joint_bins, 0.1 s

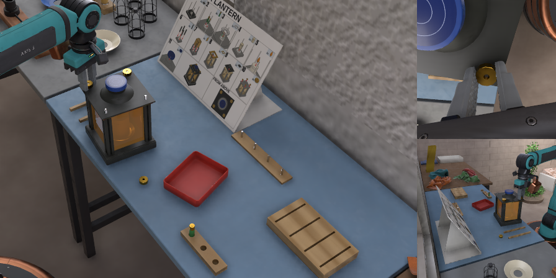R joints 6 -9 103 0 86 -92, 558 -54 1017, 0 0 -100, -100 7 0, 22. Base. Camera -427 -956 2105, 63 33 -70, 50 -86 4

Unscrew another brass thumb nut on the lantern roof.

128 128 128 128 128 86 0 128 128 128
